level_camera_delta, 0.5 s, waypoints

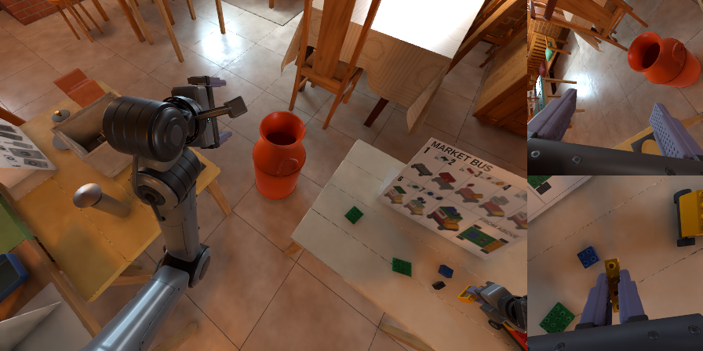R 646 696 -59, 27 95 17, 54 0 -84, 15. L -91 319 314, 23 61 76, 5 77 -64, 94. Base. Camera 800, 0 90 44, 100 0 0

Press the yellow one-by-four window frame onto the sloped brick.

R597481440500501500485 L500499500499500500500 B500500500
